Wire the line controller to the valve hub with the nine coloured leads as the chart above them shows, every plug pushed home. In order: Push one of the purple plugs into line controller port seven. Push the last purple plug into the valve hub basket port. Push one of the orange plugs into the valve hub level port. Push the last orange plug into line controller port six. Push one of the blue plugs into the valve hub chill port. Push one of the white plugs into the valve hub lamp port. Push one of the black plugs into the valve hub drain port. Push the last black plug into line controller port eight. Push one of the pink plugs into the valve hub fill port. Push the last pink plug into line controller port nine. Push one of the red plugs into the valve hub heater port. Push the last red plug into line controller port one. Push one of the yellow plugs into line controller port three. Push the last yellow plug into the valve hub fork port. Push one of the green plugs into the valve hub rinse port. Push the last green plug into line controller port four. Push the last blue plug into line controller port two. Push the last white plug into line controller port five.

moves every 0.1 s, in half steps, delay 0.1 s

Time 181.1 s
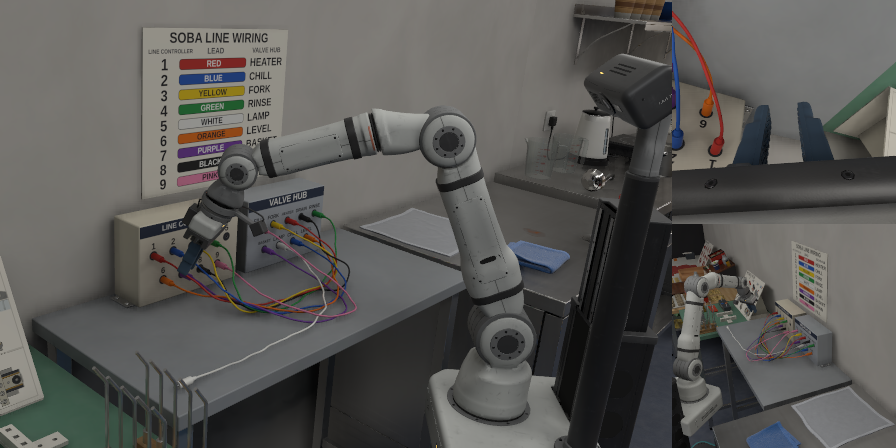C519 R438634565460591504491501400023e552557564

R518510417498462501500
R518510417498462501500
R518510417499462498500
R518510417500462500500
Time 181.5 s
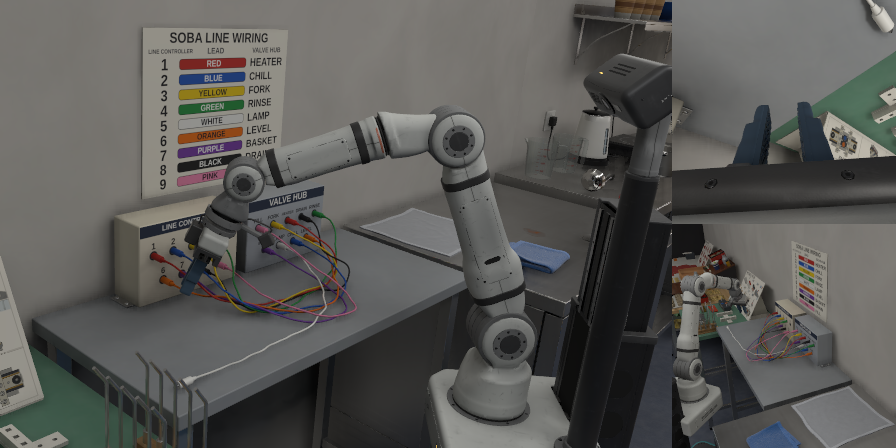C519 R442636548460591493518500402023e555556561

R518512417500462500500
R516516419500462500500
R517524421499462498500
R513542432498462499500
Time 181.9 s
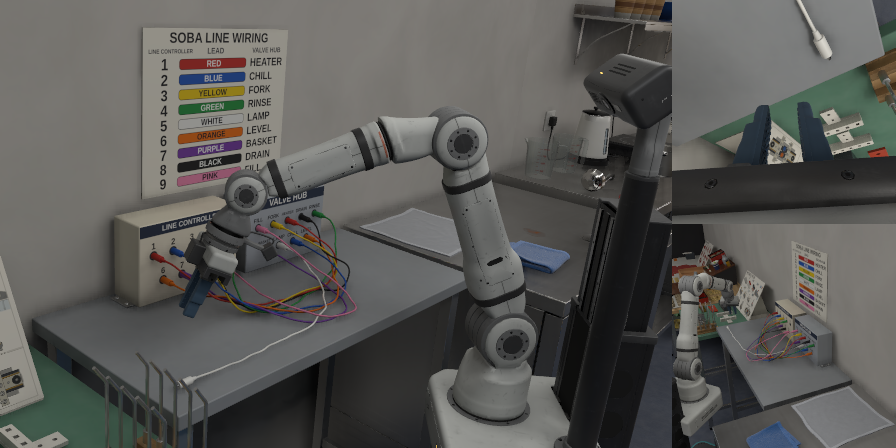C519 R446641529464592481547501412023e554557558

R511560448498462501500
R506570467500462500500
R505570480500462500500
R502560491500466500500
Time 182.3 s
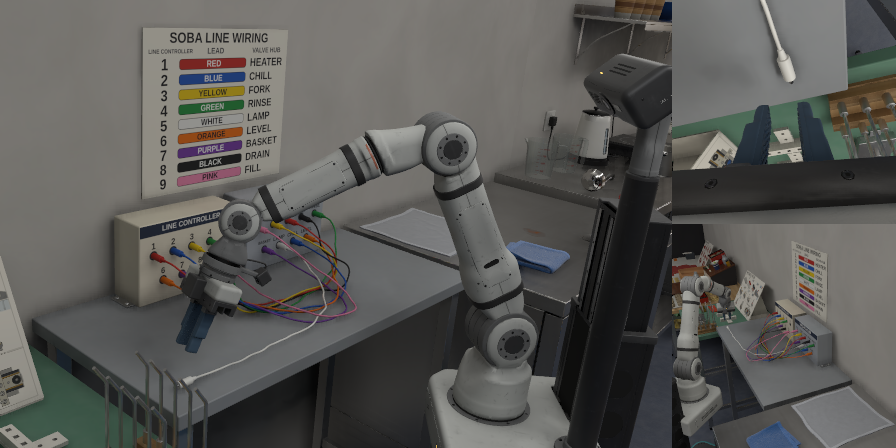C519 R447653523470592473567500426023e548560556

R501546498500474500500
R500522500500484500500
R500508500
hold
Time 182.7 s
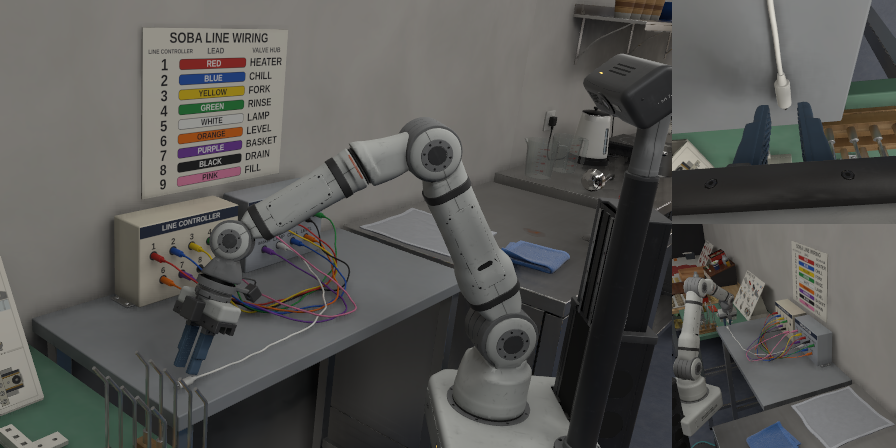C519 R447660522474592469576500435023e544562556

hold
R500510500
R502522501
R501530502
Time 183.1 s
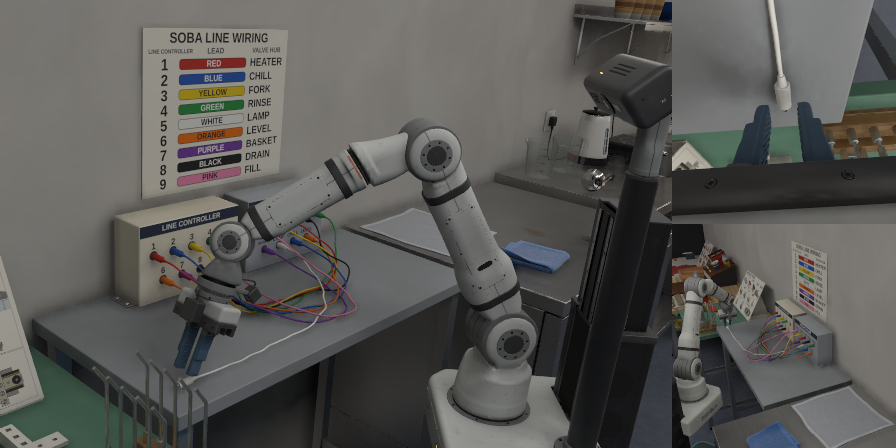C519 R447662522474592469576500435023e543562556

R500528500
R500520500
R500510500
R500504500
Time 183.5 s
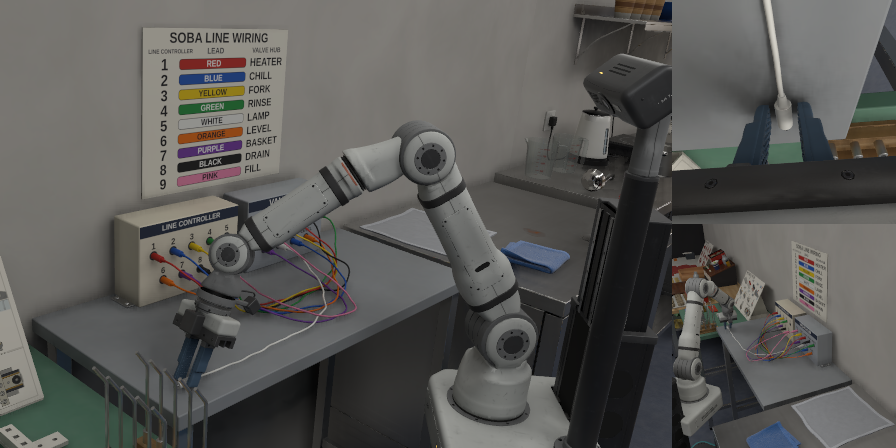C519 R447666523474592469576500435023e541563555

hold
hold
R500498500500500500477
hold
R500500500
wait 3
